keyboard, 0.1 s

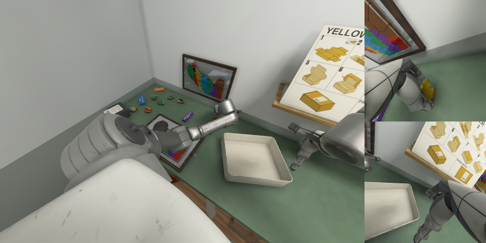R 402 414 225, 0 100 0, 77 0 64, 104, tips 9 -10 133, 25 112 135, 7 113 135, -11 113 131. L 262 688 668, 0 100 0, 1 0 -100, 36, tips 13 -14 134, 16 -85 135, 7 -47 74, -11 -44 66. Base. Head 50 47. Camera 719, 0 73 68, 100 0 0

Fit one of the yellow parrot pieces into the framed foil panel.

L> a11 r7 s3 e1 x15 middle 0 0 -2 ring 0 -1 -1
